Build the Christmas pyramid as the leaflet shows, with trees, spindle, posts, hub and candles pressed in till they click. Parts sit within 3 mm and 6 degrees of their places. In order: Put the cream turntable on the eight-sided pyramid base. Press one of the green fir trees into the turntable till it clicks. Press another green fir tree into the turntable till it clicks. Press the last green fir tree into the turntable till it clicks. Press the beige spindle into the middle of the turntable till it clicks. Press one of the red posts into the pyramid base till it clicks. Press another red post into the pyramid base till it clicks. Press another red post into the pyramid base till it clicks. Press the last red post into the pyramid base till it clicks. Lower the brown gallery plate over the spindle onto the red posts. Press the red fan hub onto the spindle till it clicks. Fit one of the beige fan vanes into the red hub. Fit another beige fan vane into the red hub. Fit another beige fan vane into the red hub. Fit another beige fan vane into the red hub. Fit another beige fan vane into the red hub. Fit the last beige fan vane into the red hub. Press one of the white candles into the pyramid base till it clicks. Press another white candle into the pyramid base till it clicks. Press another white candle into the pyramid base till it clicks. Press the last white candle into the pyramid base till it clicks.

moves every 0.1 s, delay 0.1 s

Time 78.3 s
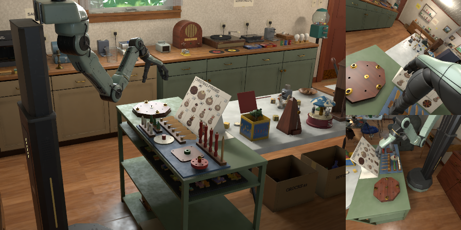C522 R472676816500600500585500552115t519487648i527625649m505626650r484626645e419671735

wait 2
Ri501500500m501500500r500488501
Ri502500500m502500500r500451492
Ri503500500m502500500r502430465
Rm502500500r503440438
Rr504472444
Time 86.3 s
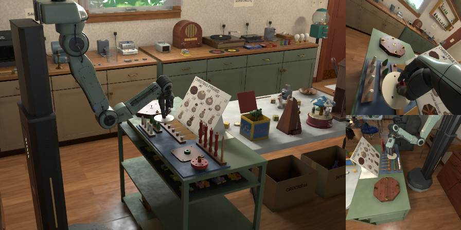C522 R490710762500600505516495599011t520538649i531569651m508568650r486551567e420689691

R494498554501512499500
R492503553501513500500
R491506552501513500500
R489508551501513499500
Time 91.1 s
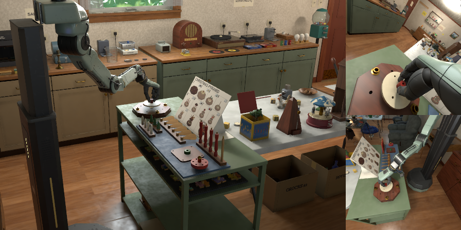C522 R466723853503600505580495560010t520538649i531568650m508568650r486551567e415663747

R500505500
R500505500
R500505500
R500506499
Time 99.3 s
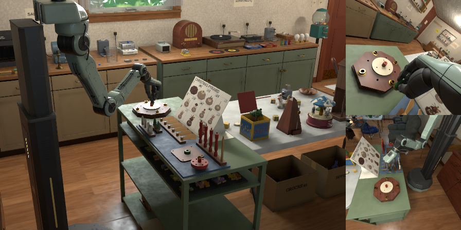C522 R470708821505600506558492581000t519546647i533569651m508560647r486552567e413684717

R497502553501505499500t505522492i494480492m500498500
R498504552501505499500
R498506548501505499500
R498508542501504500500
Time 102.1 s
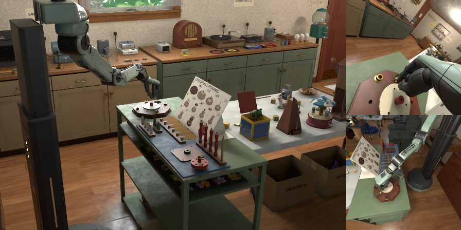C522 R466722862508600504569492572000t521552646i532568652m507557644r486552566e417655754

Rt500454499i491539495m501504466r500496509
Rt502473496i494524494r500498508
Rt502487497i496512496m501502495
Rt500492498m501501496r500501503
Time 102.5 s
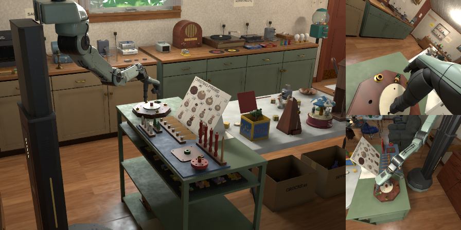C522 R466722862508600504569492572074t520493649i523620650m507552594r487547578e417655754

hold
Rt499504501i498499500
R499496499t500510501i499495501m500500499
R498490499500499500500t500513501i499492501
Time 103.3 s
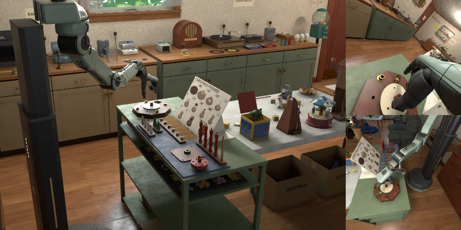C522 R463716860506600504564493576059t520503649i520610651m508553590r487548580e416660750

R459501478499487505500t500511500i500493499
R456505476499487504500t500511500i500490500
R455509475499488504500t500510500i500489500
R455511476499489504500t500509500i500489500
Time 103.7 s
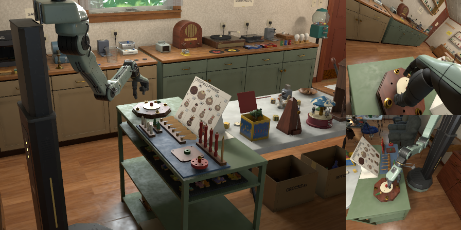C522 R444715849499600504547497588040t520518649i520601650m508553590r487548580e410672739

R456513476499489503500t500508500i500489500
R456514475499489503500t500508500i500489500
R459513477500490503500t500502500i500490500
R464512479500491503500t500502500i500495500
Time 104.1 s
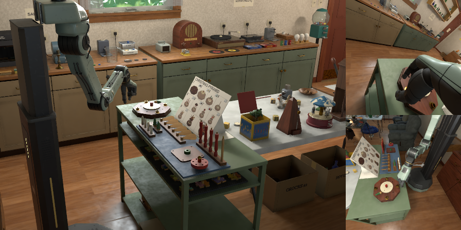C522 R425720838495600503532499595023t519527649i520588650m508553590r487548580e403681726

R474511485499493502500t500499500i500499500
R484508491499496501500t501508499i501493499m500500498r500500498
R492505496499498501500t500501500i500498500m500499500r500500499
Rt500503499i500496499m500499500
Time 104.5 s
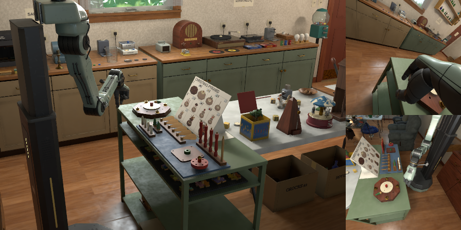C522 R415724832493600502524500597017t520531648i521582650m508553588r486548579e399685719

R500500500t499498500i499502500m500500501r500500501
hold
Rt500499501
B505500500
B517500500
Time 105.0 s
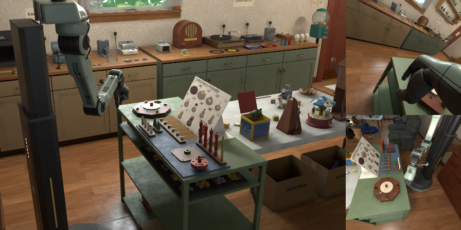C522 R414724832492600502524500597018t519530648i520582650m508552589r487548580e399685719

B531500500
B541500500
B546500500
B545500500
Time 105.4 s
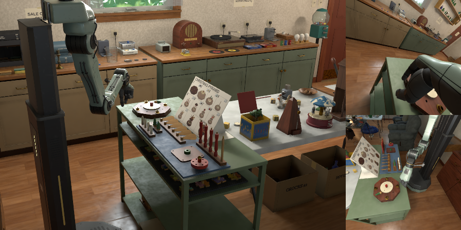C522 R424724838493600502524500597018t520530649i520582650m508552589r486548580e409685725

B537500500
B525500500
hold
hold
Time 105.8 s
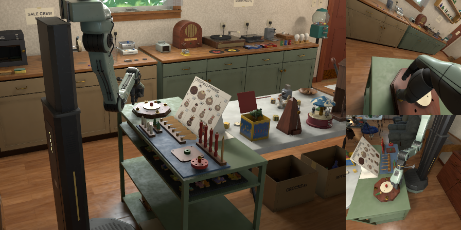C522 R439725847492600501524501597018t520530649i520583650m508552589r486548580e423685733

hold
hold
hold
hold
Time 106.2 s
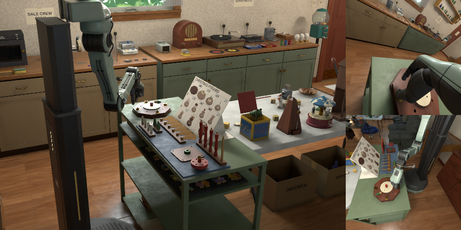C522 R438724847493600502524500597018t520530649i520583650m508552589r486548580e423685733

hold
hold
hold
hold
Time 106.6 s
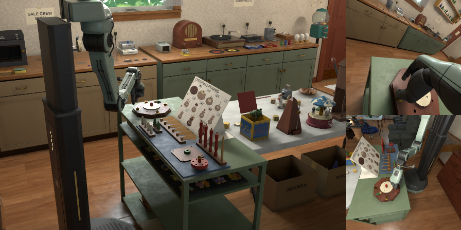C522 R438724847493600501524500597018t520530649i520583650m508552589r486548580e424685733

hold
hold
hold
Re500505501
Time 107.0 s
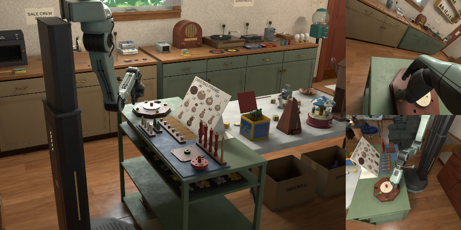C522 R439724847492600501524500597018t520530649i520583650m508552589r486548580e423685733

R500499500e500508502
Re501509502
Re501508503
Re501510503
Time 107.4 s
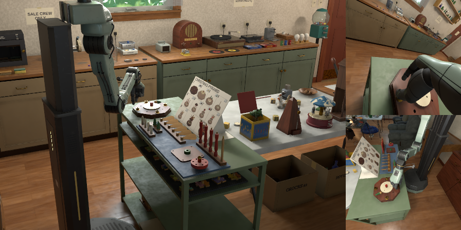C522 R439724847493600502524500597018t520530649i520583650m508552589r486548580e424688734

Re501512504
Re501513504
Re501514505
Re501515506
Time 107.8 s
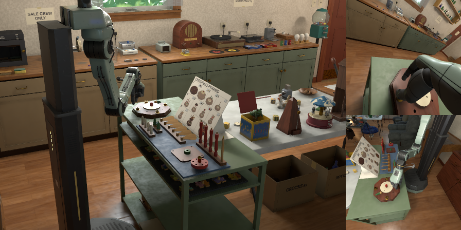C522 R438724847493600502524500597018t520530649i520583650m508552589r486548580e424693735

Re502516507
Re502516507
Re502516508
Re502516508
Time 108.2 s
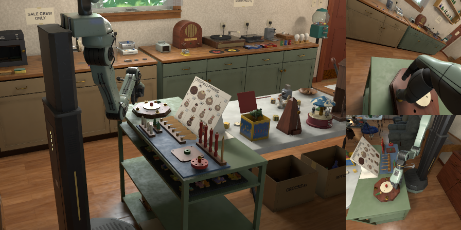C522 R438724847493600502524500597018t520530649i520583650m508552589r486548580e424700738

Re502516508
Re502515509
Re502515509
Re502515509
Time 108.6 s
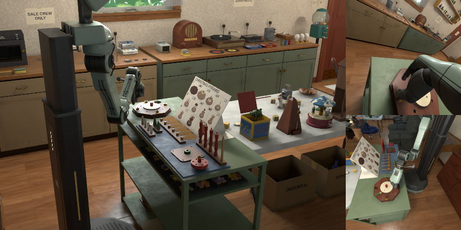C522 R439724847493600502524500597018t520530649i520583650m508552589r486548580e425707741

Re502514510
Re502514510
Re502514510
Re502514510
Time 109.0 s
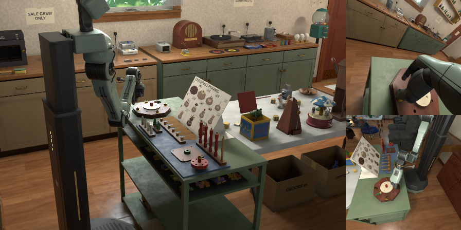C522 R438724847493600502524500597018t520530649i520583650m508552589r486548580e426714745

Re502513510
Re502512510
Re502512510
Re502512510
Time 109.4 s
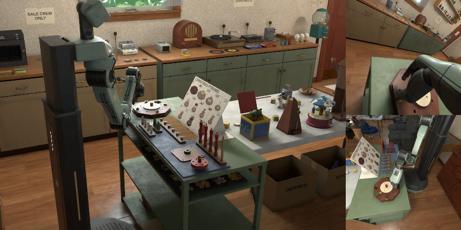C522 R439724847493600502524500597018t520530649i520583650m508552589r486548580e427720749

Re503512511
Re503512511
Re502510509
R500500500e502507507
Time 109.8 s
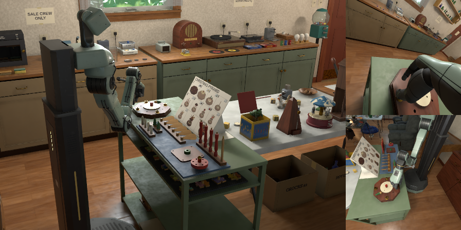C522 R438724847492600502524500597018t520530649i520583650m508552589r486548580e428725753

Re501505505
Re501504504
R500501500
Re501503502
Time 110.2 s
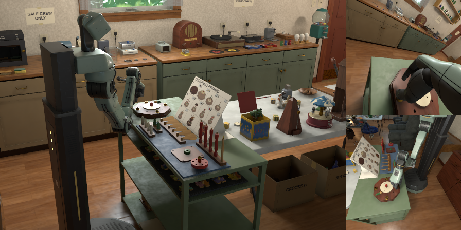C522 R438724847492600502524500597018t520530649i520583650m508552589r486548580e428728756

hold
hold
hold
hold
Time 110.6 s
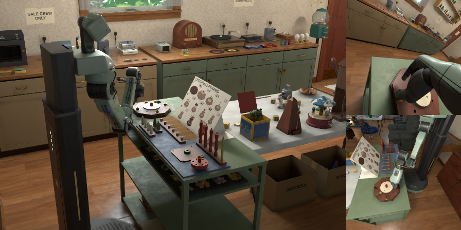C522 R438724847492600502524500597018t520530649i520583650m508552589r486548580e428729757

R501494501500499500500
R504486503500496501500
R511477509499492502500
R519471516499487502500
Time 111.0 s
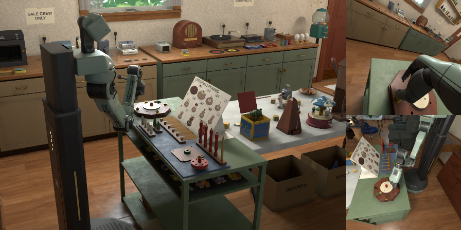C522 R440720848491600501520501598018t520530649i520582650m508552589r486548580e430727759

R529472523499484503500
R536478526499484503500
R538486525500485503500
R536494523501486502500
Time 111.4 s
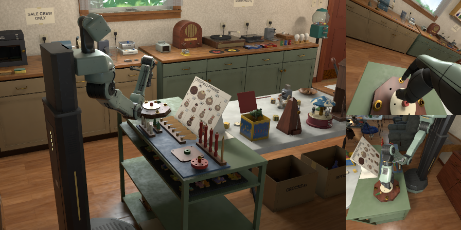C522 R452709858488599496497504600018t520530649i520583650m508552589r486548580e442712770

R533500521501487502500
R529506518501488501500
R526511516502489501500
R524514515502490501500
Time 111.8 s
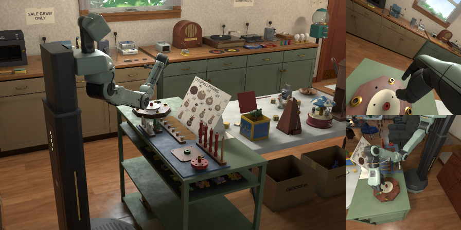C522 R466710867487599493476504597018t520530649i520583650m508552589r486548580e453697775

R521519512502490501500
R518525509502490501500
R514527506502491501500
R508523503502494500500
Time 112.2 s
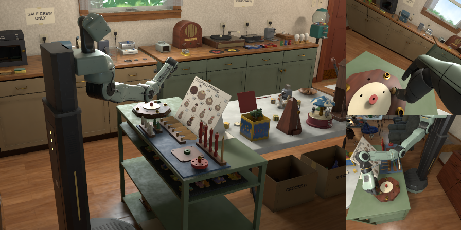C522 R474719872485599492461502592018t520530649i520583650m508552589r486548580e460686777

R503517501502497499500
R500509501
hold
hold
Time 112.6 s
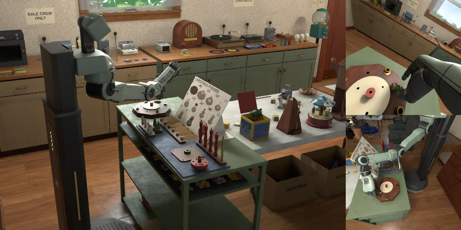C522 R476725873486599493457500590018t520530649i520583650m508552589r486548580e461684777

hold
hold
R500501500
R500503500
R500505500
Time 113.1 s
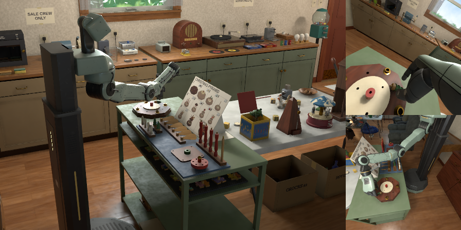C522 R476725873486599493457500590018t520530649i520583650m508552589r486548580e461685777

R500506500
R499505500
R499505500
R500506500
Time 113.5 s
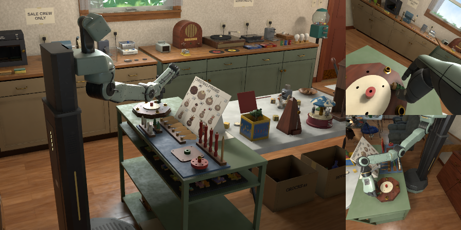C522 R476727873486599493457500590018t520530649i520583650m508552589r486548580e461685777

R500506500
R500505500
R500505500
R500505500
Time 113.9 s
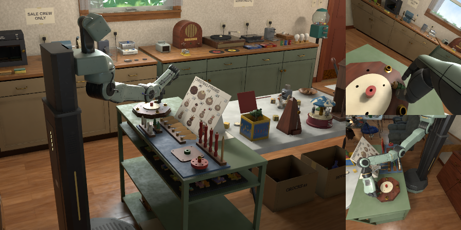C522 R475730873486599493457500590018t520530649i520583650m508552589r486548580e461686776

R500506500
R500505500
R500505500
R500505500
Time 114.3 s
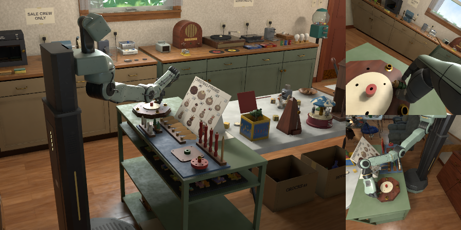C522 R475732873486599493457500590018t520530649i520583650m508552589r486548580e461687776

hold
hold
hold
Rt500505500i500498501
Rt500506500i500497501
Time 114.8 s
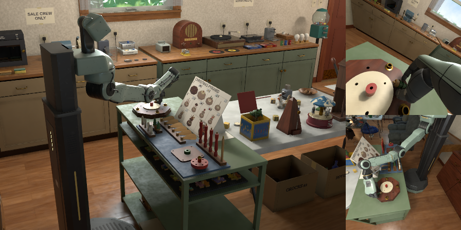C522 R475734873486599493457500590018t520530649i520583650m508552589r486548580e461687776

Rt500506500i501496500
Rt500505500i501493500
Rt500505500i501493500
Rt499505500
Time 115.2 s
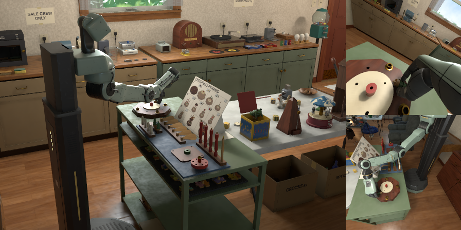C522 R475734873486599493457500590009t520537649i521577650m508552589r486548580e461687776

Rt500505500i501494500
Rt500503499i500496499
R500501500t501507497i501492497m500500497r500500497
Rt501510496i501490496m500500496r500500496
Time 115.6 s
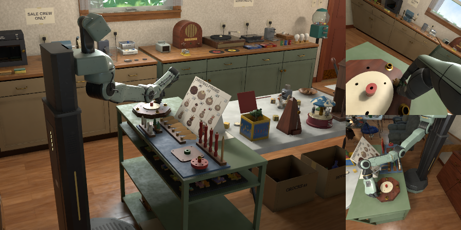C522 R475734873486599493457500590005t520538649i521574651m508552589r486548580e461687776

Rt501507498i501494498
Rt500506499i500496499m500500496r500500497
R500499500m500500496r500500497
R500497500m500500496r500500497
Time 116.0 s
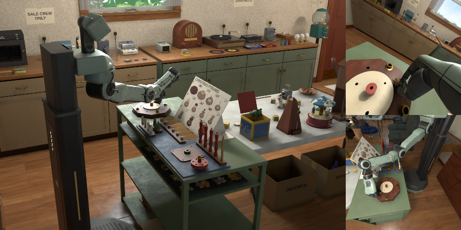C522 R475734873486599493457500590005t520539649i521573650m508553584r487548575e461687776

R500494500m500500497r500501497
R500491500
R500489500
R500488500
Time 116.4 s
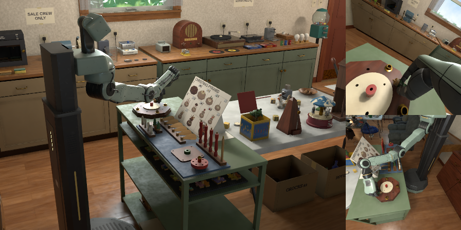C522 R475731873486599493457500590005t519539649i521573650m508553581r486549572e461687776

R500488500
R500489500
R500492500
hold
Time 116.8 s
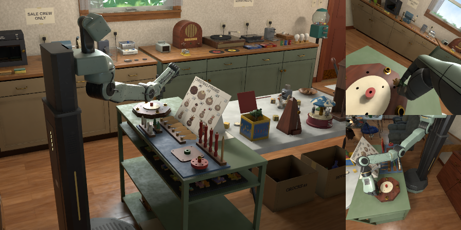C522 R475726873486599494457500590005t519539649i521573650m508553581r486549571e461685777

hold
hold
R499494503500500499500
R498487506502501496500
R496480510504501492500
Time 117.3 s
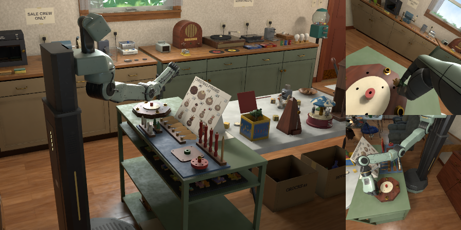C522 R475726873486599493457500590005t519539649i521573650m508553581r486549571e461684777

R493476512505502488500
R491473512507503485500t501506498i501494498m500501499r500501499
R489475509508503484500i501495498
R488477505507503483500t501507498i501494498m500500498r500501499
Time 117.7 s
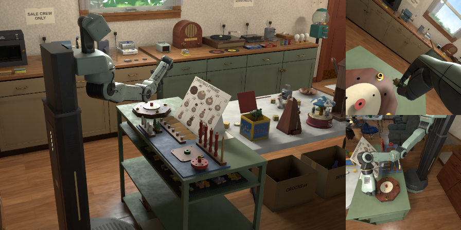C522 R473715879503600502460499592005t519539649i521573650m508553580r486550571e455688779

R487480502507503483500t501508498i501493499m500500498r500501498
R486484499507503483500t501509498i501492498m500500497
R487488496507503483500t501510497i501490497r500501498
R487490493506503483500t502511497i502489497
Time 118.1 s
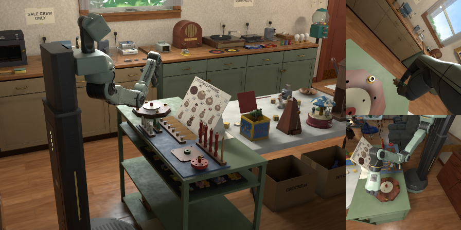C522 R469705880528595513464498593005t520539648i521573650m508553578r486551569e445697778

R486492491506503483500m500501499
R486495489506503482500t501511497r500500499
R487498488506502482500
R487500486506502483500
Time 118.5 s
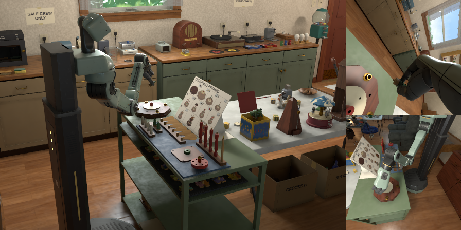C522 R464701877552583521468496595005t520539648i522573650m508554576r486552568e434709774

R487502484506503482500
R487505483506503482500
R488507482506502482500
R489510481506502482500
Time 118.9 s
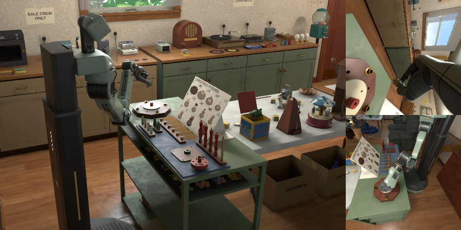C522 R460701870572564527470494595005t520539648i522573650m508554576r486552567e424722765

R491512480506502482500
R492514479506502482500
R492516479506501482500
R493519480506501482500
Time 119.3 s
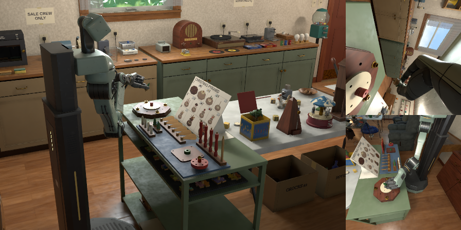C522 R456704861587540530471492595005t520539648i522573650m508554576r486552567e416735750

R495521480506501482500
R497524481506500482500
R499527482507499482500
R501530486506499484500
